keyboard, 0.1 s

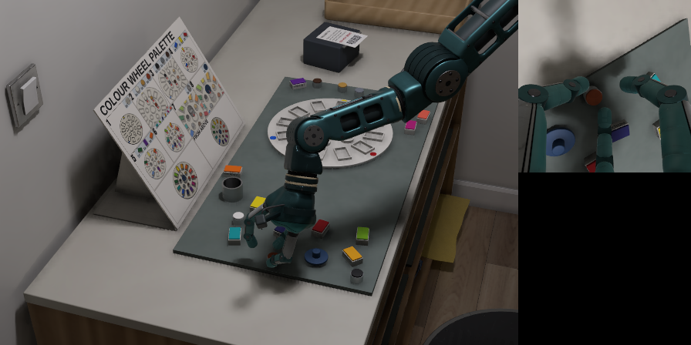R -10 1075 1245, -40 91 9, -23 -20 95, 42, tips 0 -30 152, 25 15 153, -25 15 153. Base. Camera 1121, -1 58 81, 100 3 0

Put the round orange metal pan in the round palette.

> f3 x1
